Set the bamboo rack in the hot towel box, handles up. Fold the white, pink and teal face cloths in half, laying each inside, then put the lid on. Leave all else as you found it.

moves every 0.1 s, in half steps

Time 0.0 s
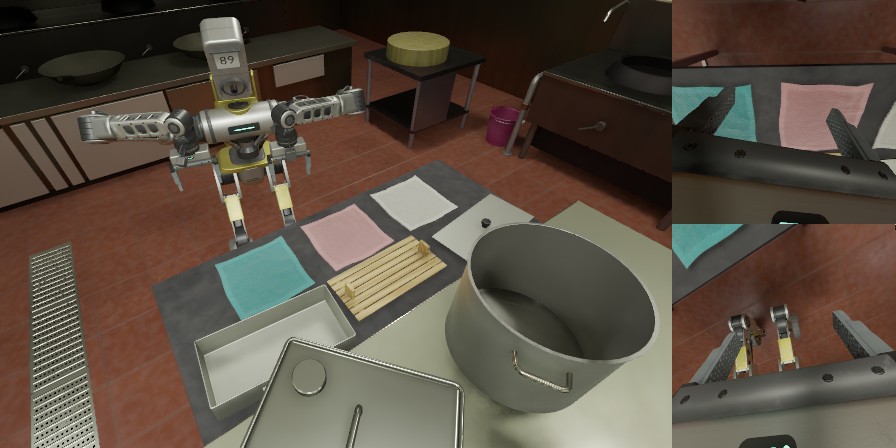C543 R388660475500600500406500467110e318616488 L459665492500600500594500533110e513621539

R500500500500500500492 L500500500500500500492
R517508495496500500500 L518506497495500498500
R546520485490500496487 L547516494490500496487
R575532478484500493500 L577528488485500495500
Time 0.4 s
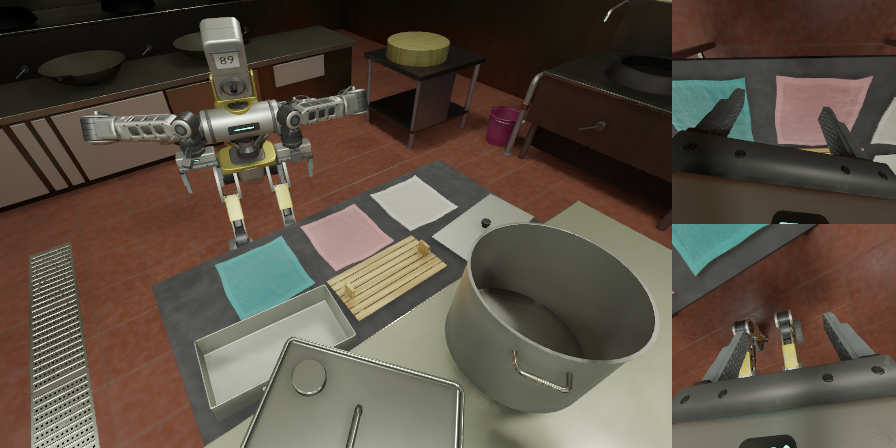C543 R394663473502600495406500467089e321616486 L466667491502600495594500533089e515622542

R593540473479500491487 L595534485480500493488
R600544470475500493500e578490474 L603536483475500491500
R604544468475500491488e584490478 L606536484475500491487
R604544468475500491500 L606536484477500492500
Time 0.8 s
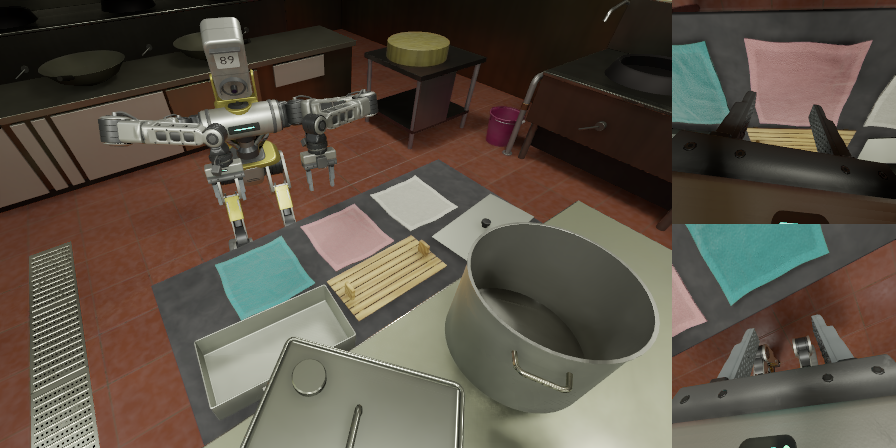C543 R416672466507597478406500467064e337614480 L488675487508597478594500533064e525630555

R604544468475500491487 L605534483477500490487
R604544468477500490500 L605534483475500491500
R604544468476500488493 L606534484475500491493e519532568
R592540471477500490500 L596532486479500491500e513524557
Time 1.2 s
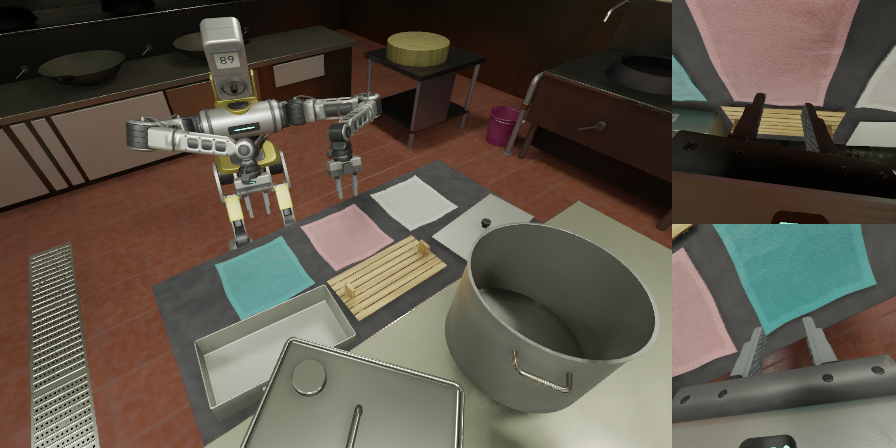C543 R437682459513591461406500467044e357616477 L511683484514591461594500533044e531638570

R575530478482500492500 L577524488482500494500
R548520485488500496500 L547516494488500496500
R520508492 L520506496
L502500499
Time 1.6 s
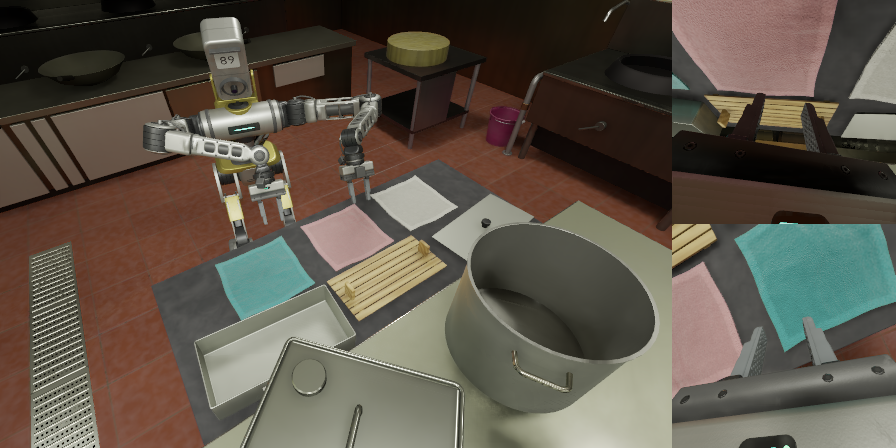C543 R446685457515588455406500467044e368619478 L519685482516588455594500533044e532641576

hold
hold
hold
B501500501
L500500500 B508500504
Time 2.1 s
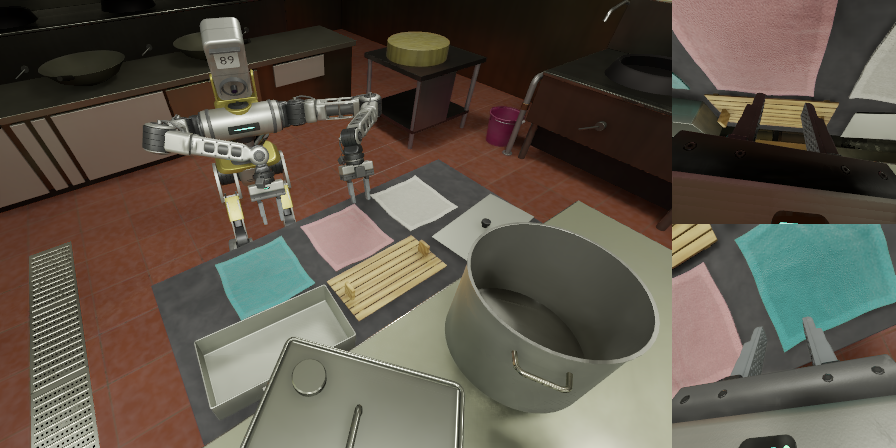C543 R446685457516588455406500467044e368619477 L519685482516588455594500533044e532641576

B519500510
B532500518
B544501524
R502500499 L502502499 B553502529
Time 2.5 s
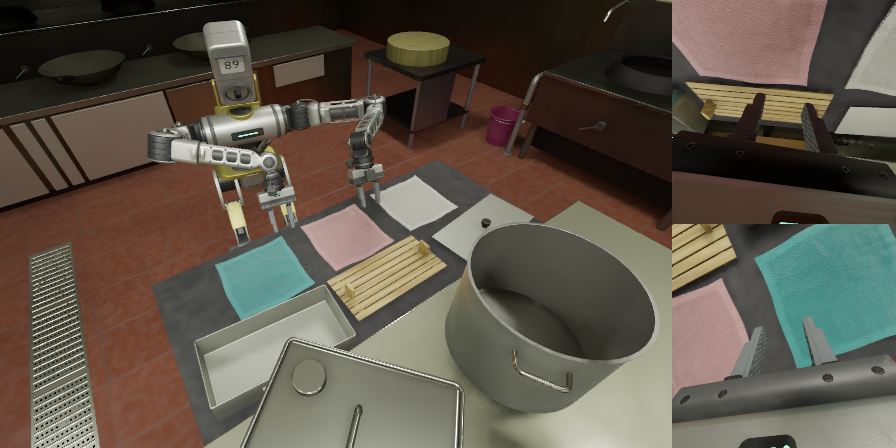C543 R458685445518588456408500462044e377619464 L530685475518588456592500538044e536641571

B560502533
R503500501 B563502535
L500500500 B564502535
B562502534
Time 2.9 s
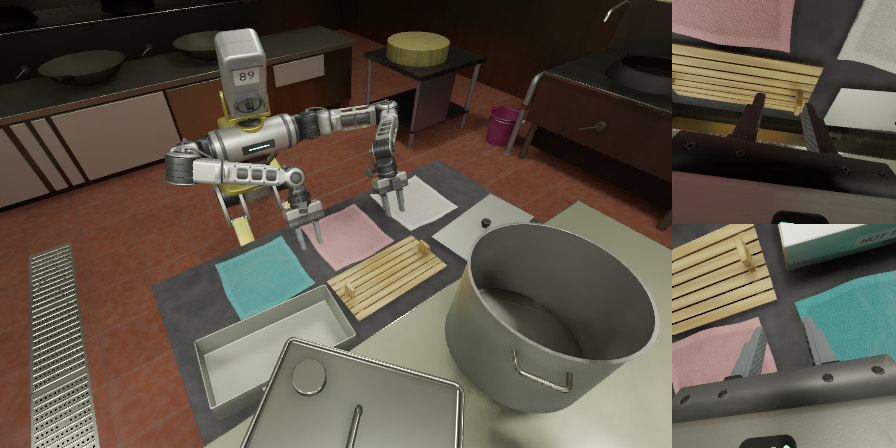C543 R482685427523588458412500452044e398619438 L550685464523588458588500548044e546641560

B558502532
B551501528
B541501523
R498500501 B530501517
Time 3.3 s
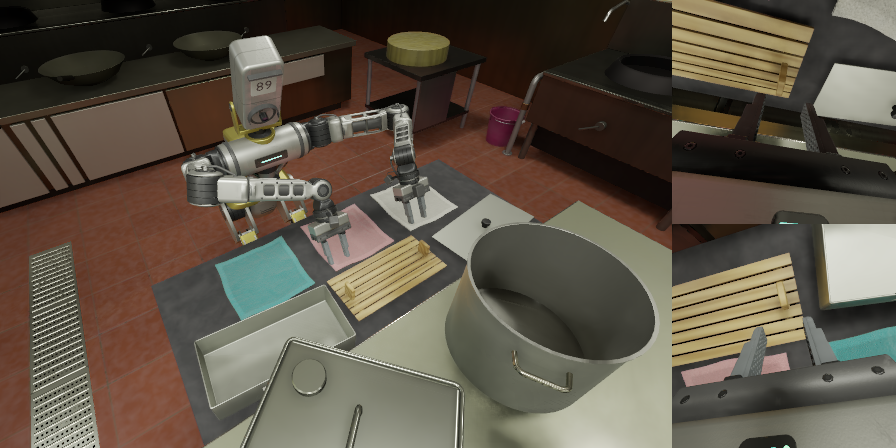C543 R499685415525588460416500446044e418619417 L564685457526588460584500554044e555641552

R498500501499500498500 B517500510
hold
hold
R498498501
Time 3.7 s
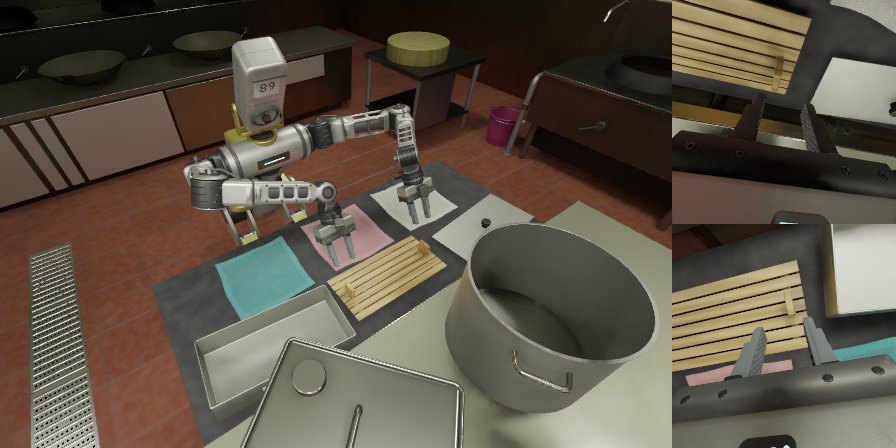C543 R503685413527588460417500444044e422619413 L568685456526588460583500556044e557641550

hold
L499500498
hold
hold
hold
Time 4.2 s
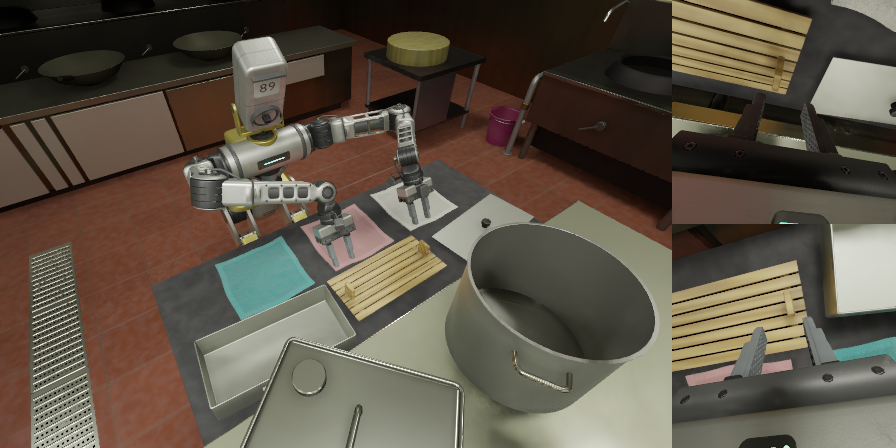C543 R503685413527588460417500444044e422619414 L568685456526588460583500556044e557641550

R503528486500500500497 L503528486500500500497
R508554471500500500495 L507554469500500500496
R509566464 L508566462
R509556468 L506558467
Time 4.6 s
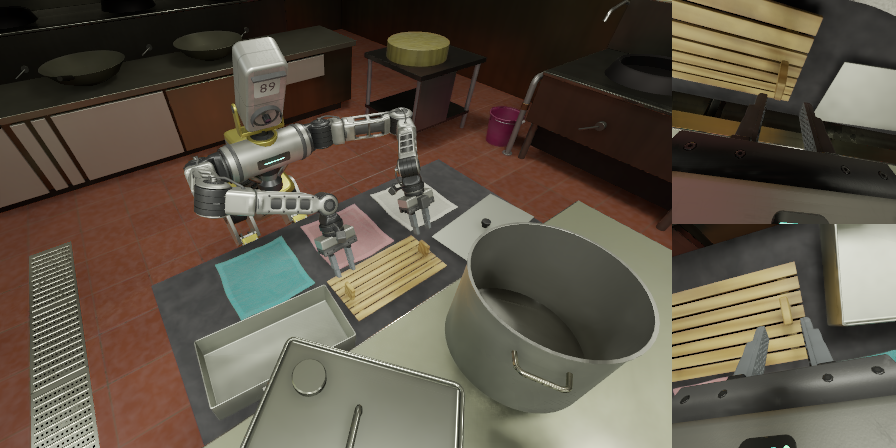C543 R504694408527588460417500445039e423624412 L569694451526588460583500556040e558643545

R506536482 L503534481
L501512493
hold
hold
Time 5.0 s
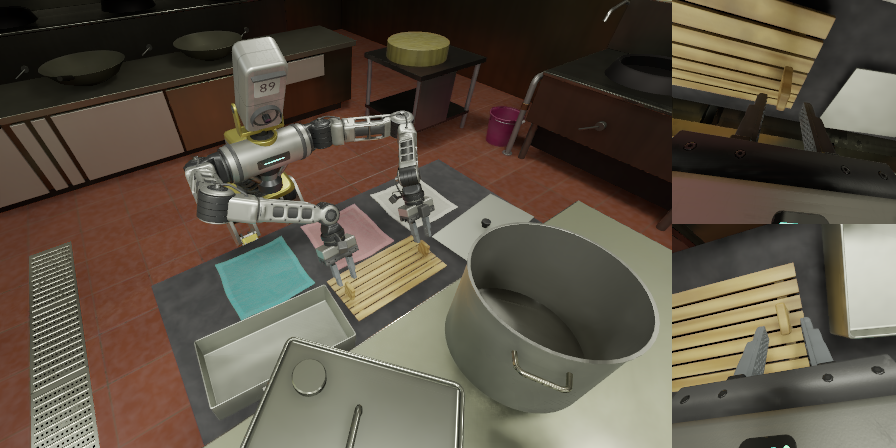C543 R505699406527588460417500444039e424627411 L569699448527588460583500556040e558644542

R504512494 L502512495
R506526489 L507524491
R508534484 L509534485
R511534485 L511536485
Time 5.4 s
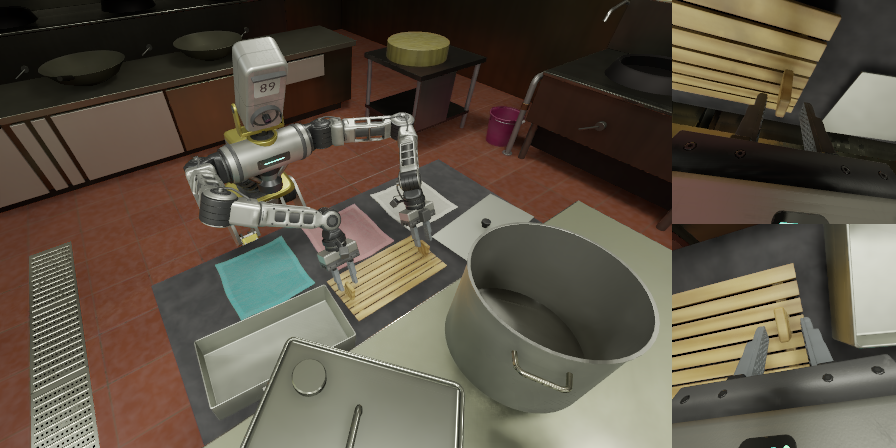C543 R506703404527588460417500444039e425630411 L570702447526588460583500556040e558646540

R511534485 L511534485
R508530488 L510528487
R504516494 L505516491
R501504497
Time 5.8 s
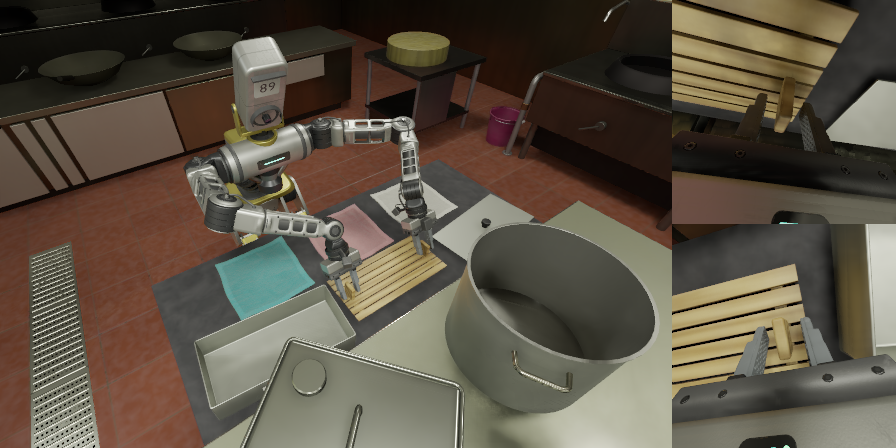C543 R508709401527588460417500444039e427634411 L572709444526588460583500556040e558648537

hold
R500500500500500500461 L500498500500500500460
hold
hold
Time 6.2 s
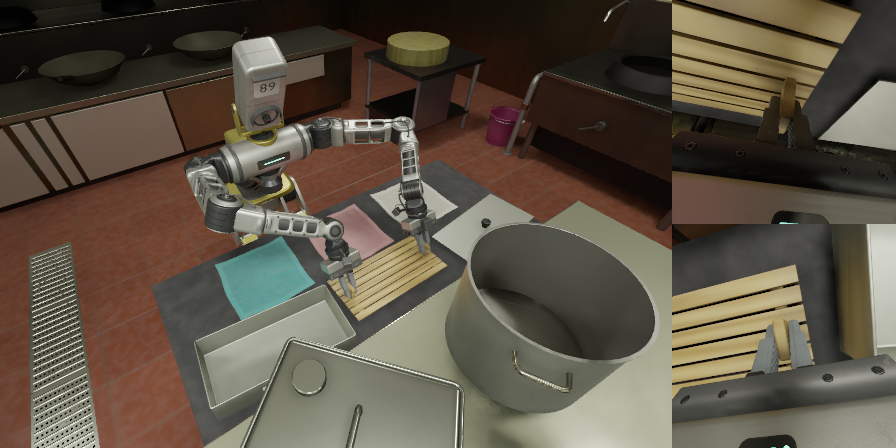C543 R508709401527588460417500444012e428634411 L572709444526588460583500555012e558648537

L501500502
hold
hold
R496470502 L500470504
R495440504 L497440508
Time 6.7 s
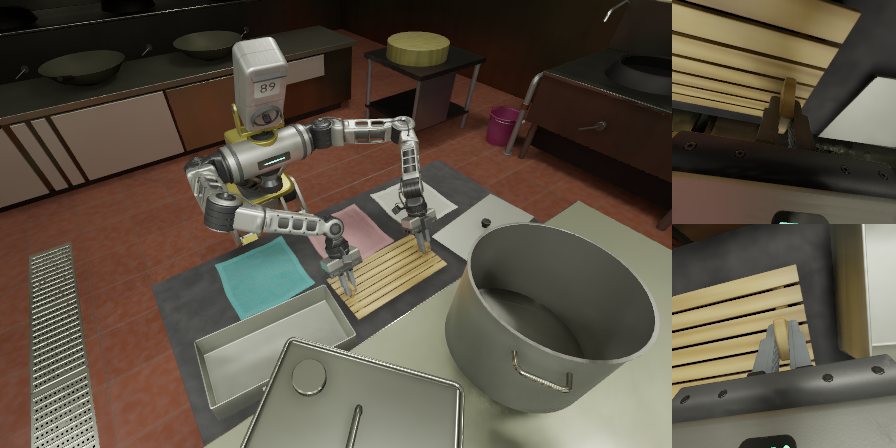C543 R508707402527588460417500444012e427633411 L572708444526588460583500556012e558647537

R494414507 L495414509e498468516
R492408506 L492408508
R480412498 L484412498
R465430482500502500500 L469430482
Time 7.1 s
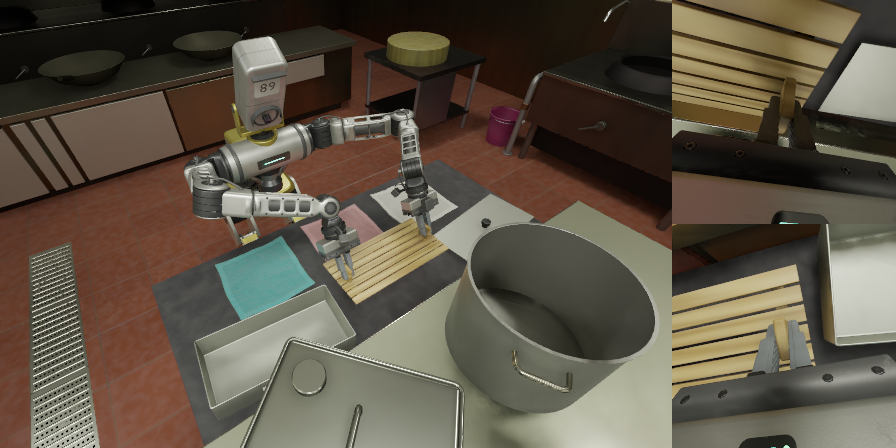C543 R505687402527588460417500445012e422624411 L569687445526588460583500555012e558641539

R443460461 L448460457500502500500
R424484441500504500500e422486478 L431484438500502500500
R414496432 L420498427500504500500
R414498432499504503500 L420500427
